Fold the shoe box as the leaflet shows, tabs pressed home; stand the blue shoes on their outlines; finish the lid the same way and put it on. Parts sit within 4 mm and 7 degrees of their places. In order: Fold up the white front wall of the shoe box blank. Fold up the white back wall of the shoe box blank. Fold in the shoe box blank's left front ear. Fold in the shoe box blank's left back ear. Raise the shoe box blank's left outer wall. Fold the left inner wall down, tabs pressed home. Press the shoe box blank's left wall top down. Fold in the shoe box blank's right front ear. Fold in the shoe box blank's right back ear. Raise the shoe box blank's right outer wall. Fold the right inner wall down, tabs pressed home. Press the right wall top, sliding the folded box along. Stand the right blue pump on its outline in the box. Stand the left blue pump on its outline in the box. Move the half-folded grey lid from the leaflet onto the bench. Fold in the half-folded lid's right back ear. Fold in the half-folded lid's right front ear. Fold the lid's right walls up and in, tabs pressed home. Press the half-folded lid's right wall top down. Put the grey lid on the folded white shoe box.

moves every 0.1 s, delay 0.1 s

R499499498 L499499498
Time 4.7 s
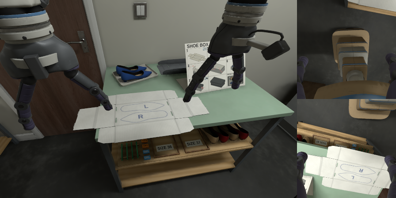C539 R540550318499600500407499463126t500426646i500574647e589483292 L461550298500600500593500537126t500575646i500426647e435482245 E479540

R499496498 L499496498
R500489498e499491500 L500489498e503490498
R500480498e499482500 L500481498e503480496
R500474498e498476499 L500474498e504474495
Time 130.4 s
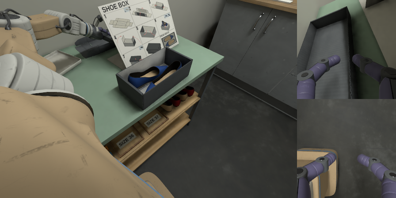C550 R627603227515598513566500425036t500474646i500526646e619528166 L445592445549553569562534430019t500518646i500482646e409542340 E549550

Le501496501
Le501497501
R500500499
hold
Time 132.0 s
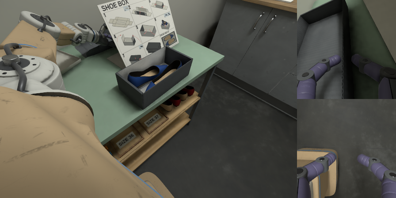C550 R627602227515598513566500425036t500474646i500526646e619528166 L449604450549553569562534430015t500516646i500484647e421545347 E549550

Lt500496500i500505500
Lt500496500i500505500
Lt500496500i500505500
Lt500496500i500505500
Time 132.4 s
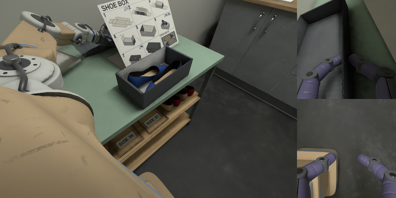C550 R627602227514598513566500425036t500474646i500526646e619528166 L449604450549553569562534430005t500511646i500490647e421545347 E549550

Lt500496500i500505500
Lt500494497i500511495
Lt500485492i500524486
Lt500477485i500535475
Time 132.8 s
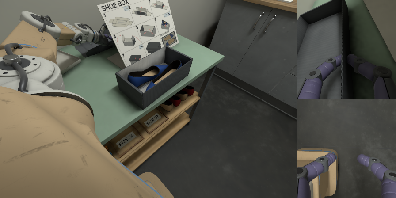C550 R627602227514598513566500425036t500474646i500526646e619528166 L449604450549553569562534430000t500508646i500493647e421545347 E549550

Lt500477486
Lt500477486i500535476
hold
hold
L500497499
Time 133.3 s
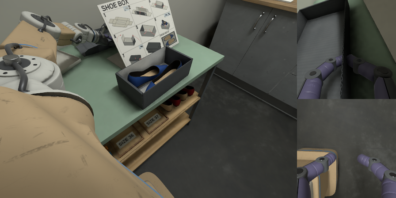C550 R627602227514598513566500425036t500474646i500526646e619528166 L449604450549553569562534430000t500506644i500494646e421545347 E549550

hold
hold
hold
R500496499 L500494498
R500490499e500490502 L500488498e499496499
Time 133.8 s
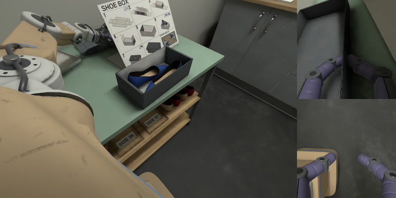C550 R627602227514598513566500425036t500474646i500526646e619528166 L449604451549553569562534430000t500506644i500494646e421545347 E549550

R500482499e499482501 L500481498e499491498
R499476499e499477501 L498475498e500484498
R499472498e499476501 L499470498501500500500e500480499
R500471499e499475501 L501468499e500479499
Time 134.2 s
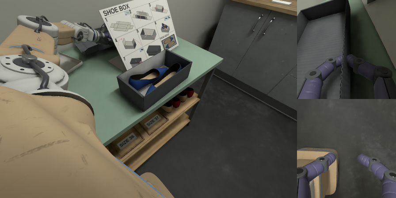C550 R627602227515598513566500425036t500474646i500526646e620527166 L449603451549553569562534430000t500506644i500494646e420547347 E549550

R500475499e499478502 L501473498e502481500
R500476499e499478502 L501475498e503482501
R500477499e499477501 L500475498e504482501
R499476499e499477501 L500475498e504481501
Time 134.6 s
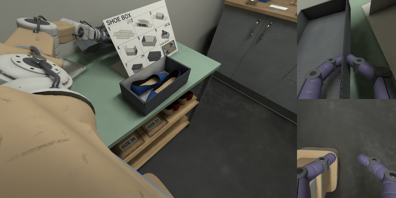C550 R628601228514598513566500425036t500474646i500526646e620527167 L450602452549552570562535430000t500506644i500494646e421548347 E549550

R499477498e499478501 L500475498e504481501
R500477498e499478501 L499475498e505482502
R500478499e499478502 L500477498e506483502
R500481499e500479502 L500481498e509485503
